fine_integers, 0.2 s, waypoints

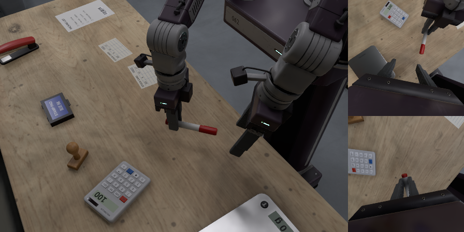R 494 81 95, 0 0 -100, -76 -65 0, 15. L 428 252 175, 21 -24 -95, -74 -67 0, 66. Camera 741 563 745, -30 -58 -76, -86 51 -6
49381,8142,9490,28576,-13048,-47,1545,42755,25218,17472,27177,-12147,4478,6643

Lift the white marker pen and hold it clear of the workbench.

49692,6980,10093,27253,-15602,-55,4,43486,20961,15126,24866,-14552,5363,5843
